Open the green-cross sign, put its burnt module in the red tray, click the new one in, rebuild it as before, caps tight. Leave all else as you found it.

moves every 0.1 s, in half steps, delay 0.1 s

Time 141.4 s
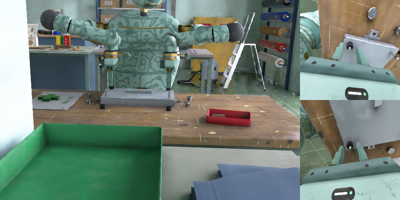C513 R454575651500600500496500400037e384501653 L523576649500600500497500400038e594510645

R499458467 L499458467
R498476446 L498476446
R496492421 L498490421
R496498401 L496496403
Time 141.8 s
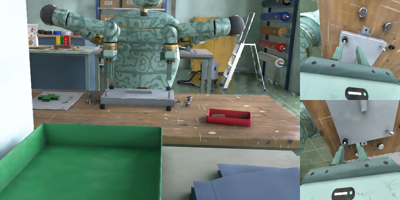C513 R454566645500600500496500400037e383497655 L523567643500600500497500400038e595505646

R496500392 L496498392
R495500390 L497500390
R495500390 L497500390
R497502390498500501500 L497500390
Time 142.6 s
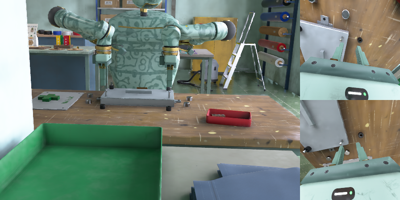C513 R451567602500600501495501400037e396499646 L521567600500600501497501400038e582510638

R500554465 L498554465
R498562481 L498562481
R499552494 L499552494
R500534500 L500534500
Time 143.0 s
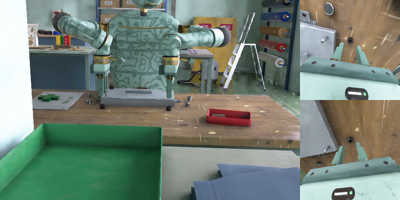C513 R451577593500600501496501400037e401506642 L521578591500600500497500400038e577518636

R501516502 L500516502
hold
hold
hold
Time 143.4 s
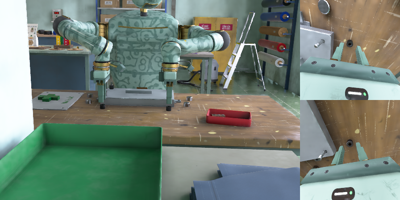C513 R451582592500600500495500400037e401509642 L521582590500600500497500400038e577521636

R500514502 L500514502
R500530502 L500530502
R500536502 L500536502
R501530502 L500530500
R501516502 L500516502
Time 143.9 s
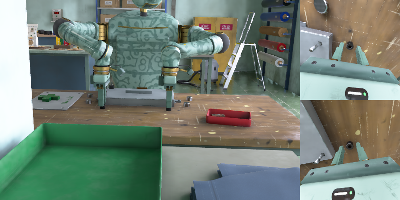C513 R451587592500600500495500400037e401512641 L521587590500600500497500400038e577524636

L500506502
hold
hold
R500500502498500500463 L500498502500500500462
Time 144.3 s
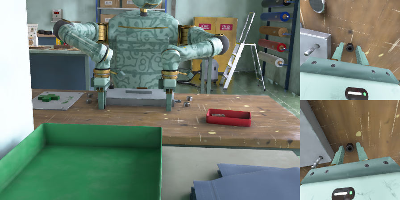C513 R451589593500600500495500400037e402513641 L521590591500600500497500400038e577525636

hold
R500498500500500500500
R500498500
hold
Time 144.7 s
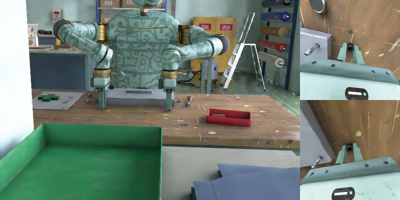C513 R451589592500600500495500400020e401513641 L521590591500600500497500400020e577525636

hold
hold
R500474502 L502474500
R500448500 L502448500
R500430502 L501432502
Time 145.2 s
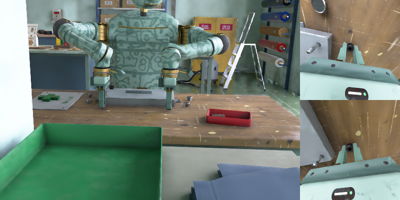C513 R451586592500600500495500400020e401512641 L521587590500600499497499400020e577524636

R501430504 L499430504
R501432513 L501434513
R500438525 L502440525
R503456548 L503456548
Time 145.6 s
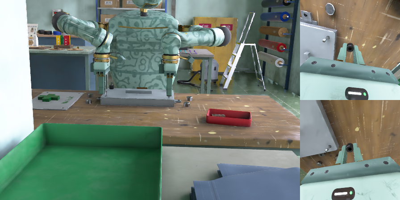C513 R451572594500600500495500400020e400504643 L521573592500600499497499400020e578516636

R505474567 L503472566
R505490575 L505490575
R504498573 L504500571
R502514552 L502514552
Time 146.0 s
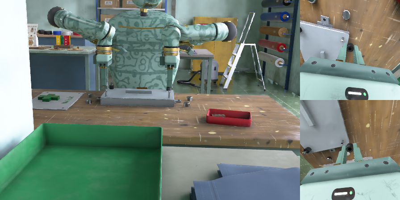C513 R452567607500600499496499400020e394499647 L522568605500600499497499400020e585511639

R501522529 L501522529
R501518513 L501520513
hold
R500500502
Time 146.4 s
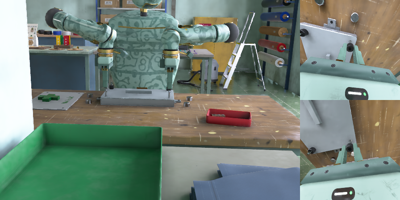C513 R453570613500600500495500400020e391501648 L522571611500600500497500400020e588512641

hold
hold
hold
R500504500 L498504500
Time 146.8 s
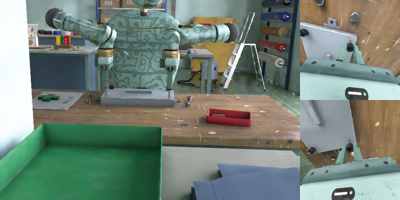C513 R452570613500600500495500400020e391501648 L522571611500600500497500400020e588512641

R500508500 L498508500
R500514500 L498514500
R500516500 L500518502
R500524502 L500524502
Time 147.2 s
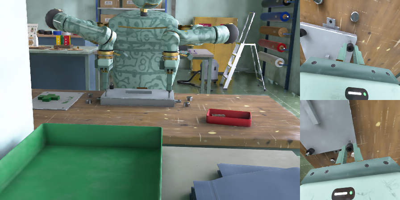C513 R452573613500600500495500400020e391502648 L521574610500600500497500400020e587513640

R500528502 L500528500
R500530502 L500530500
R500526502 L501528502
R500518502 L501516502
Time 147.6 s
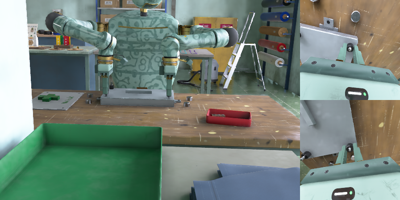C513 R452579613500600500495500400020e391505647 L522580610500600500497500400020e587517640

hold
hold
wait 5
R500498502500500500518 L500500502500500500517
hold
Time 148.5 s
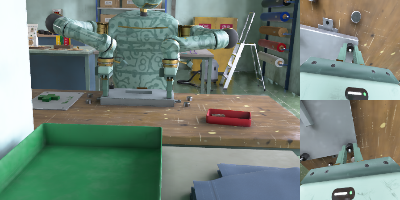C513 R452580613500600500495500400020e391506647 L522581610500600500497500400020e587518640

hold
hold
R500486500 L500484500500496500500
R500462500 L500460500500488500500
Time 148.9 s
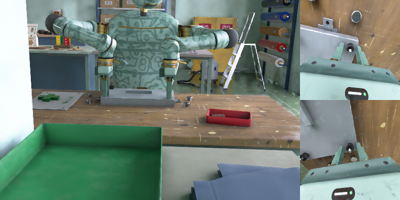C513 R452580613500600500495500400038e391506647 L522581611500600500497500400037e587518640

R496442501500500500518 L501442502500474500505
R491438502 L506438510500456500500
R478450505 L518450521500444500500
R457466507 L531468534500442500500
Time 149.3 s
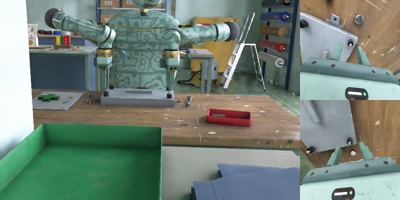C513 R451569613500600500496500400056e390501649 L523570612500600500521500402042e588511641

R434482511 L547484552500442500500
R412492516 L562492570500442500500
R399498518 L570498580502440500500
R393500518 L574502581502440500500
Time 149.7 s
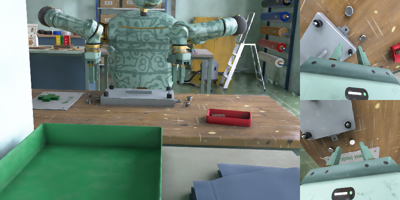C513 R436566615500600500496500400056e380499656 L533567623500600499559500420042e598504649

R395500519 L564514570502442500500
R393500518 L551530555500442498500
R394500516 L534546539502442499500
R395502517 L517558523502440500500
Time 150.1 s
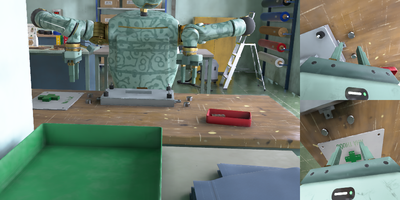C513 R414566619500600500496500400056e367501671 L545571636500600499587500451042e611505662

R408510516 L508558510500440500500
R425524511 L503544503500442500500
R447542508500500500500 L501524502500456500500
R468558505 L500510500500478500500
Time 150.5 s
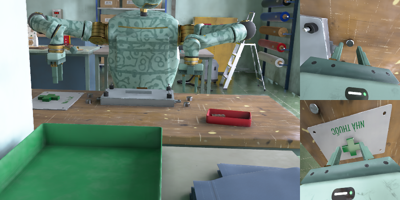C513 R396569622500600500496500400056e359505683 L547582638500600500600500492042e613509663

R485556503 L500502500500494500500
R495542503
R500522502
R501508502
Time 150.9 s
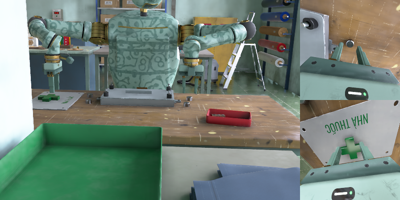C513 R393580622500600500495500400056e358510684 L547583638500600500600500497042e613510663

L500498502
hold
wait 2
R500516502e499514498
R501532502
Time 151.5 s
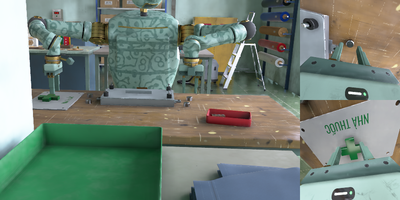C513 R393580623500600500495500400056e358510684 L547582638500600500600500497042e613510663

R500538502
R500526500
R499516504
hold
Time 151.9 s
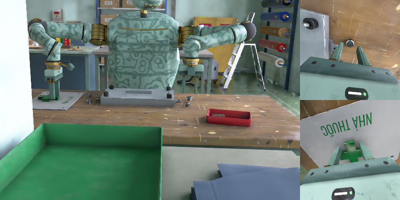C513 R393587623500600500495500400056e358514683 L547582638500600500600500497042e613511663

hold
R502500500500500500460
R502500500500500500460
R500500500500500500460
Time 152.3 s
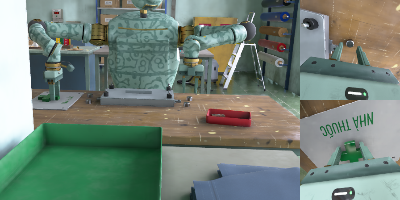C513 R393588623500600500495500400042e358514683 L547582638500600500600500497042e613511663

R500500502500500500490
R500500502500500500490
R500500502500500500490
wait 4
R500472502
R500446500
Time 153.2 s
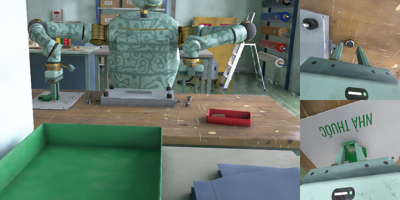C513 R393588623500600500495500400030e358514683 L547582638500600500600500497042e613511663

R500424498
R504420499500498500500
R514422501500478500500
R530432503500458500500
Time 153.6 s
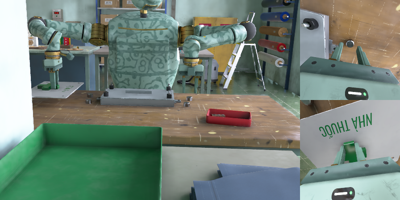C513 R393573623501600500497500400030e357510685 L547582638500600500600500497042e613511663

R556452505500446502500
R578470508500444500500
R598486511500442500500
R608494513500444500500e538472443
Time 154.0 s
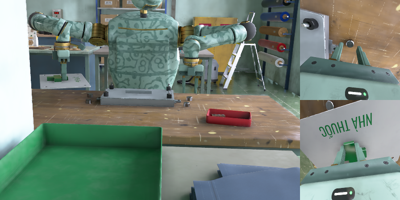C513 R406565624500600500535500407030e360505681 L547582638500600500600500497042e613511663

R614496512500444500500e546470437
R614496512500444498500e552472436
R614496514500442498500
R614496514500442498500
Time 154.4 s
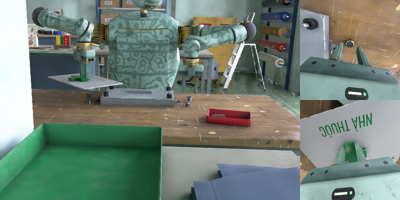C513 R430565626500600500570501429030e369500668 L547582638500600500600500497042e613510663

R614496512499444498500
R614498512499444498500
R614496512500444500500
R615496510500444500500
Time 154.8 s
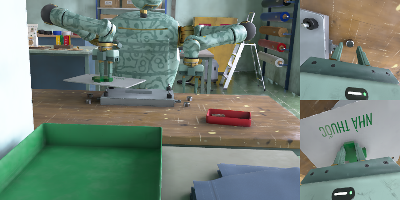C513 R453565628500600500593500464030e384496654 L547582638500600500600500497042e613510663

R615496510499452498500
R612498512499464498500
R604498512500480498500
R588500508
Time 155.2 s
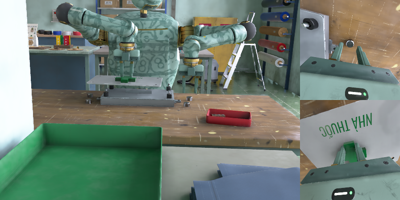C513 R477565631499600500600501495030e405495644 L547582638500600500600500497042e613510663

R558508505
R530516503
R512512501
R504504501498500500500
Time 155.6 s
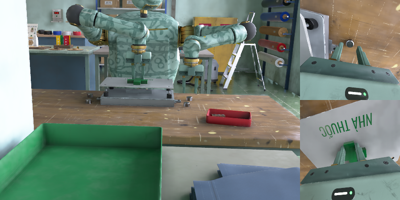C513 R487568632500600501600500495030e417497640 L547582638500600500600500497042e613510663

hold
hold
R500496500
R502500500
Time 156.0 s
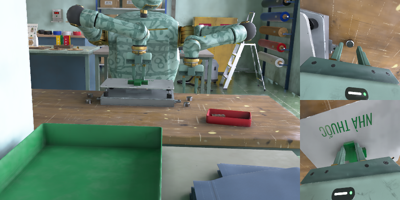C513 R488568632500600500600500496030e418497639 L547582638500600500600500497042e613510663

R506502501
R504506501
R502506500
R500508502
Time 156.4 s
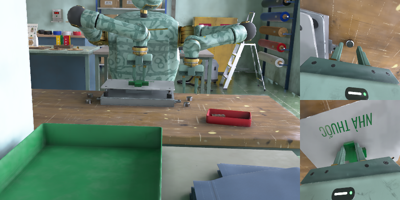C513 R488570631500600500600500496030e418498639 L547582638500600500600500497042e613511663

R500508502
R500508502
R500508502
R500508502
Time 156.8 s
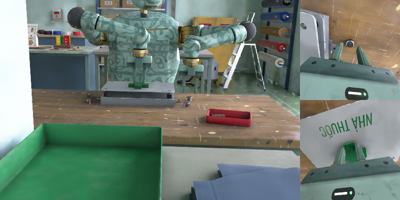C513 R488572632500600500600500495030e419499639 L547582638500600500600500497042e613511663

R500506502
R500506502
R500506500
R500504500
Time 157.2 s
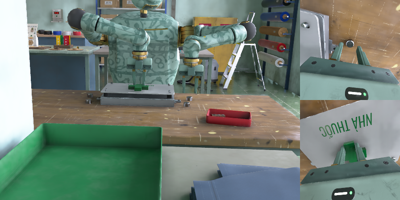C513 R488574632500600500600500495030e419501638 L547582638500600500600500497042e613511663

hold
hold
R500496500
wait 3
R500500502500500500516
hold
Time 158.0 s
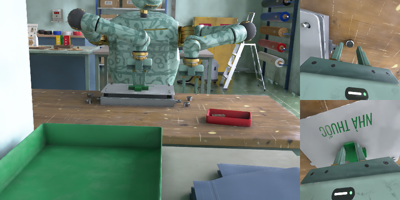C513 R488575631500600500600500496030e419501638 L547582638500600500600500497042e613511663

hold
hold
R500490502500500500496
R500468502
R493452503
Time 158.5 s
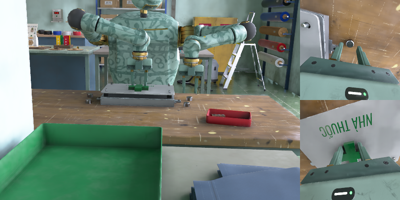C513 R488574632500600500600500496044e419501638 L547582638500600500600500497042e613511663

R478458505
R455474508
R425488515
R401496520
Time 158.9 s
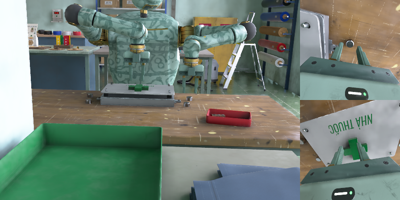C513 R484566632500600500600500496042e413496641 L547582638500600500600500497042e613511663

R388498523
R384498522502502500500
R384498522
R386500523
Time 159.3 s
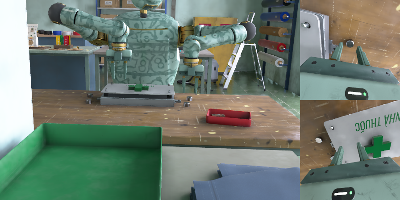C513 R462566636501600500600499496042e392495649 L547582638500600500600500497042e613511663

R388500523
R397508521
R414522517
R436538512
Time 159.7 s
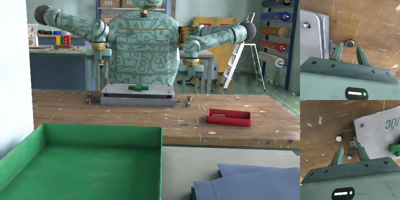C513 R439566641501600500600499495042e372498666 L547582638500600500600500497042e613511663

R461556507
R480562506
R493552504500500500500
R498532501
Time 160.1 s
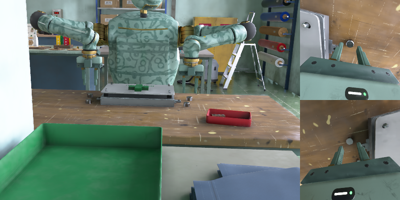C513 R429577643500600500600500495042e365505671 L547582638500600500600500497042e613511663

R500512500
R500502500
hold
hold
R501516502 L500516500
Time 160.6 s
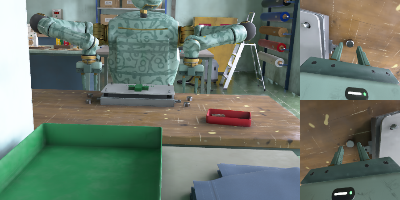C513 R429581643500600500600500495042e365507671 L547582638500600500600500497042e613511663

R501532502 L500532500
R500536500 L500536500
R500530500 L500530502
R500518502 L500516502
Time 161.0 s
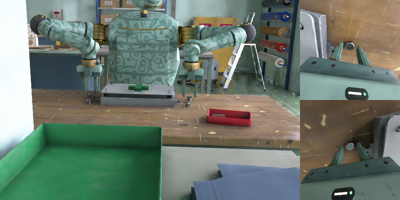C513 R429587643500600500600500495042e366509669 L547588638500600500600500497042e613513662

hold
L500500500
R500498502500500500460 L500500502500500500460
R500498500500500500460 L500500502500500500460
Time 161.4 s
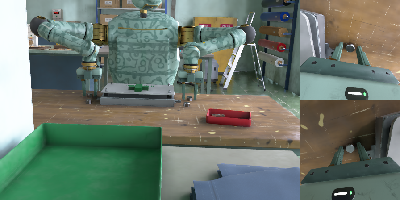C513 R429589643500600500600500495042e366510669 L547590638500600500600500497042e613514661

R500498500500500500473 L500498502500500500469
hold
hold
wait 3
R500476502 L502476500
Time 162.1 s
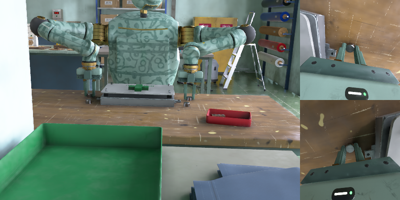C513 R429589643500600500600500495026e366510669 L547590638500600500600500497026e613514661

R500452502 L502452500
R502438500 L500436502
R502436500e500462510 L500436502
R508436502e504462507 L493436504e503482507
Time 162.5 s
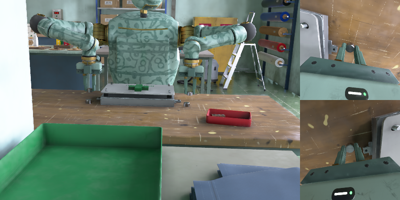C513 R429581643500600500600500495026e365507671 L547582638500600500600500497026e613511663

R517440506 L484440509e489460495
R532454512 L467454517e475454484
R547470519 L451470524
R570482525 L433484532500500500500
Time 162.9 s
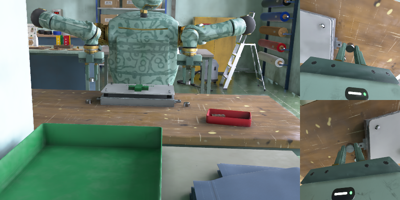C513 R433569644500600500600500495026e367500671 L543570640500600500600500497026e611503663

R583494532 L421494539
R578500528 L426502536
R562506525 L437506531
R541514518 L458514521
